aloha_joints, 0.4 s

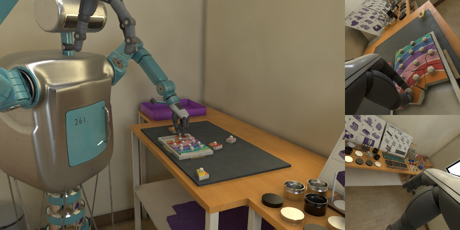R joints 123 52 -55 93 83 -115 36, 467 -322 474, 0 0 -100, 100 0 0, 96, tips 15 -12 123, 21 106 124, 4 106 125. L joints 52 117 -83 132 79 -12 2, 307 426 58, 2 -1 -100, -95 33 -2, 2, tips 16 -34 124, 16 -58 126, 7 -45 63. Torso joints 269. Base. Camera 810 -779 496, -40 88 -26, 91 41 0
[0.907, 2.047, -1.450, 2.308, 1.372, -0.202, 0.042, 0.02, 0.016, -0.034, 0.124, 0.016, -0.058, 0.126, 0.007, -0.045, 0.063, 2.150, 0.916, -0.960, 1.622, 1.446, -2.004, 0.636, 1.00, 0.015, -0.012, 0.123, 0.021, 0.106, 0.124, 0.004, 0.106, 0.125, 0.269, 0.000, 0.000, 0.000]

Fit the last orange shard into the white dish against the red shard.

[0.947, 2.016, -1.494, 2.297, 1.273, -0.214, 0.121, 0.00, 0.016, -0.043, 0.122, 0.017, -0.049, 0.123, 0.007, -0.045, 0.063, 2.150, 0.916, -0.960, 1.622, 1.446, -2.004, 0.636, 1.00, 0.015, -0.012, 0.123, 0.021, 0.106, 0.124, 0.004, 0.106, 0.125, 0.269, 0.000, 0.000, 0.000]
